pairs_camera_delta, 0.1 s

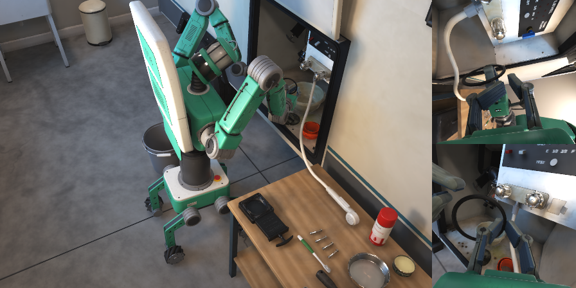R 379 -260 1920, 48 -61 63, 88 32 -35, 7. L 308 -308 1914, 91 27 -30, -1 -72 -69, 17. Base. Camera 2037, -1 -72 -69

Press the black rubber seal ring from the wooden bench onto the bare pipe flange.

R: position x=+24 y=+7 z=-7 rotation rx=+0.0 ry=+0.0 rz=+0.1 grip=-6 | L: position x=-1 y=+0 z=+0 grip=-2 | base forward=+0 left=+0 turn_left=+0.0
